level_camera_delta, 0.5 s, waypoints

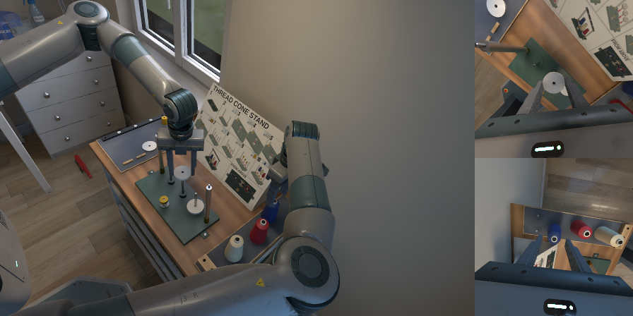R 209 656 475, 0 100 1, -73 0 -69, 60. L -98 658 550, -1 100 1, 100 0 10, 55. Base. Camera 798, 9 72 69, 99 -13 0

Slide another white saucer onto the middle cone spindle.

R500499500 L501510490499500499490 B500500500
